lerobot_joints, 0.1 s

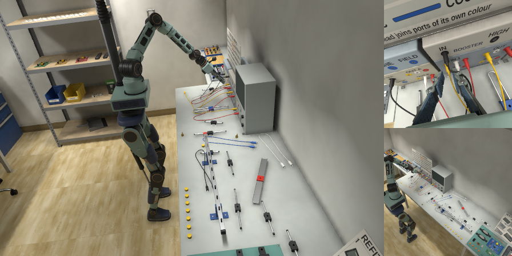R joints -61 52 -36 104 8 -1 37, 617 274 147, 65 0 -76, 0 -100 0, 25. Torso joints 442. Base. Camera 362 -1622 994, 0 84 -55, 99 -6 -10
{"j1.pos": -61.4, "j2.pos": 52.4, "j3.pos": -35.7, "j4.pos": 103.8, "j5.pos": 8.4, "j6.pos": -1.2, "j7.pos": 37.3, "grip.pos": 18, "t1.pos": 442.3, "forward.pos": 0.0, "left.pos": 0.0, "turn_left.pos": 0.0}

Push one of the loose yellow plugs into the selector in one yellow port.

{"j1.pos": -65.3, "j2.pos": 44.7, "j3.pos": -38.1, "j4.pos": 108.6, "j5.pos": 6.7, "j6.pos": 1.3, "j7.pos": 35.3, "grip.pos": 20, "t1.pos": 442.4, "forward.pos": 0.1, "left.pos": 0.0, "turn_left.pos": 0.0}
